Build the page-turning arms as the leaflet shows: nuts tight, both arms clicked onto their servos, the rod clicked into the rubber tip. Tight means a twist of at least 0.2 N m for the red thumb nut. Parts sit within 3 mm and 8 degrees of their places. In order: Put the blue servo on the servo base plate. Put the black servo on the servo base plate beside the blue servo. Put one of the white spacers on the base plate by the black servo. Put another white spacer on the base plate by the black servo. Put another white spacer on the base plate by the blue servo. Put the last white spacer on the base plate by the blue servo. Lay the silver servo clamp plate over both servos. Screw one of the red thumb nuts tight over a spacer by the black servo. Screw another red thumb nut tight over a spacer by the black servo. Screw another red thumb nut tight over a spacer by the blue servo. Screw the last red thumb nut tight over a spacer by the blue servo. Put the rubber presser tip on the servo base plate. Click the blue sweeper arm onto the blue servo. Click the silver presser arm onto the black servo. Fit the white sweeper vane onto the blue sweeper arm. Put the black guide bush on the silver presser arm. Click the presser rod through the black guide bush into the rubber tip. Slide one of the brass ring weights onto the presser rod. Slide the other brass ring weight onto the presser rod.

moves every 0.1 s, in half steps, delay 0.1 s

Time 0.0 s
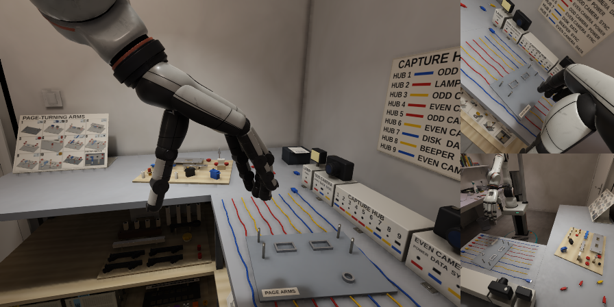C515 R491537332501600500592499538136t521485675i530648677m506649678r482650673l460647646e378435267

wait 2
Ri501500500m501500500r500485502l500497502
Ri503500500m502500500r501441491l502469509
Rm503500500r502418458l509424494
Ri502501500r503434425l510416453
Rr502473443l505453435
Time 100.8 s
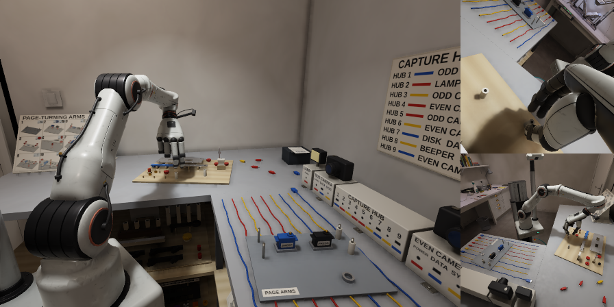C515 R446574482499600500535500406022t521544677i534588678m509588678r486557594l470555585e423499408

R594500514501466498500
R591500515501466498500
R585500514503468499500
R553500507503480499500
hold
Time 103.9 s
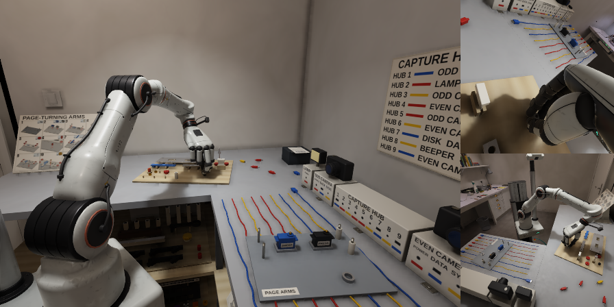C515 R469583486500600500561500420000t521556676i533576678m509579678r486558585l470557577e429500408

R499480497t501510497i499494498r500501496l500501497
R502460496
R505442491500502500500
R506434483500504500500r499502499l500501499
R513434466500508500500
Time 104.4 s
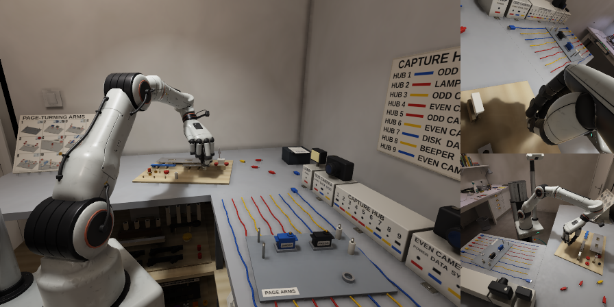C515 R469573485500600500560500420000t521558675i534575678m509579678r486559581l469559573e429499407

R518440447500512500500
R527456426498516499500m499494497r500502499
R532472411497520501500
R536486404497522501500
R539494398497524501500
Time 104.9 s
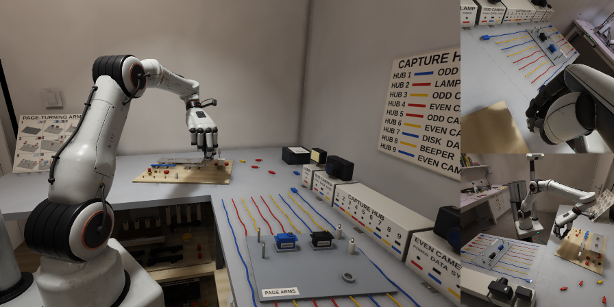C515 R476561468500600501548501412000t521558675i534575678m508578678r486561579l469560572e431490395

R538500396497526501500
R540500395497526501500
R539500397496524500500
R538500396496524500500
R537500398496524498500
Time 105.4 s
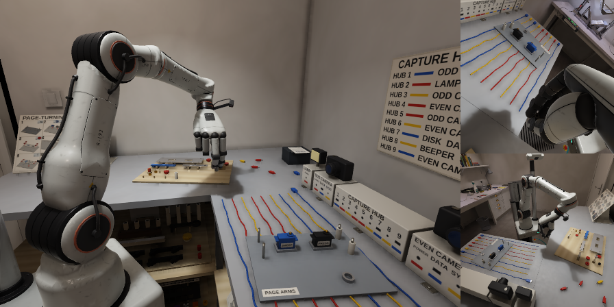C515 R487561441500600501527501404000t521558675i534575678m508579678r486561579l469560572e432481378

R539500398498524499500
R539500397497524501500
R539500398496524500500
R537500398496526500500
R537500398496526500500
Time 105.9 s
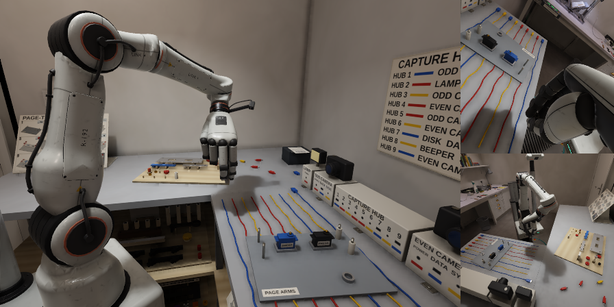C515 R498561413500600501505501400000t521558675i534575678m508579678r486561579l469560572e431477364

R538500396497524501500
R539500398498524499500
R539500398496524498500
R538500400496524500500
R536504404496522500500
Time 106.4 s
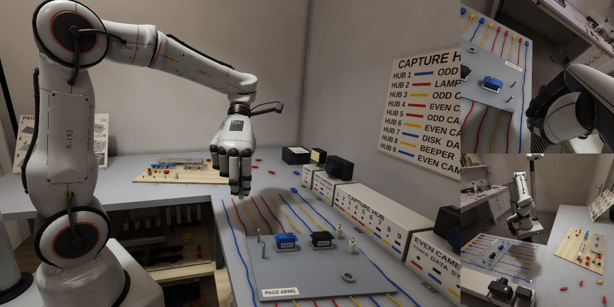C515 R508561386500600501482501402000t521558675i534575678m508579678r486561579l469560572e430476356

R534506407496522500500
R532512415496520498500
R528520427498518499500
R520530443498514499500
R513536462496508498500
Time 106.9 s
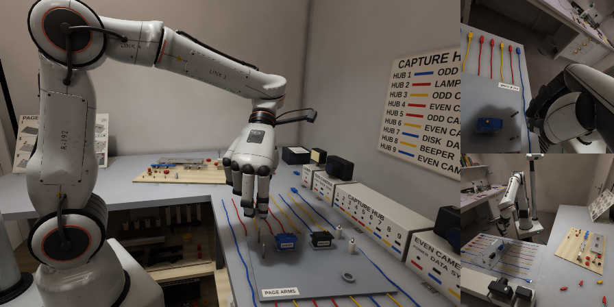C515 R517564364499600501464501407000t521558675i534575678m508579678r486561579l469560572e433476353

R505524482496504498500
R500508496
R500500500
hold
hold
